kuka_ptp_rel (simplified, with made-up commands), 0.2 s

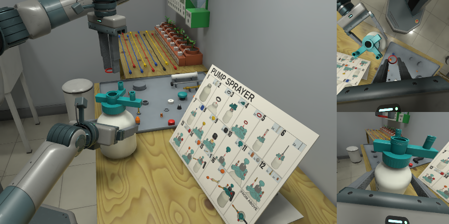R joints 56 23 -77 118 -117 37 -1, 456 189 93, 1 91 -42, 100 -1 0, 117. L joints 108 61 -83 134 112 -100 -38, 407 287 250, 0 1 -100, -91 42 1, 33. Torso joints 630. Base. Camera 836 -485 593, -25 82 -51, 96 29 0

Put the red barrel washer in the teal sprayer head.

R: PTP_REL {A1 -0.02, A2 -0.02, A3 0.00, A4 0.02, A5 -0.07, A6 0.03, A7 0.04}
R: GRIP(107.5)
L: PTP_REL {A1 -0.52, A2 -6.39, A3 -1.06, A4 -3.43, A5 -1.21, A6 1.47, A7 -1.81}
L: GRIP(28.6)
